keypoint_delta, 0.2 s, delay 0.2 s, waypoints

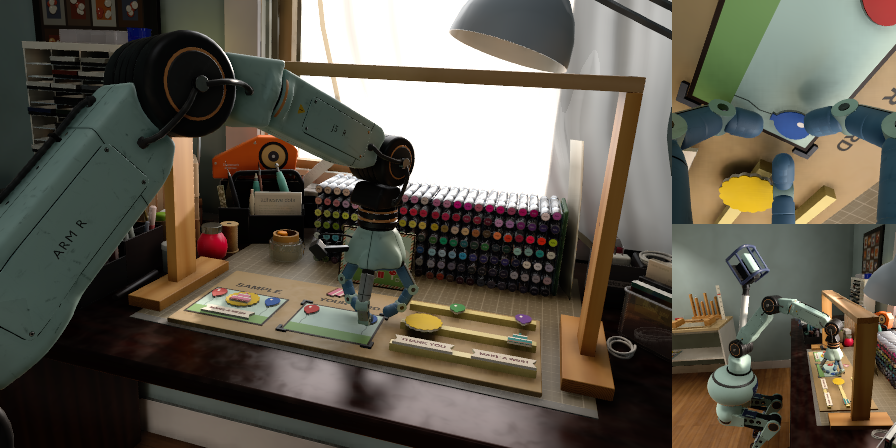R 72 385 823, 0 100 0, 31 0 95, 35, tips 0 -25 132, 22 12 133, -23 12 133. Base. Camera 408, 1 28 96, 100 -4 0

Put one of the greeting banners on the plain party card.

R553479457511501494491501507t500499501i500501500m500500500 B500500500
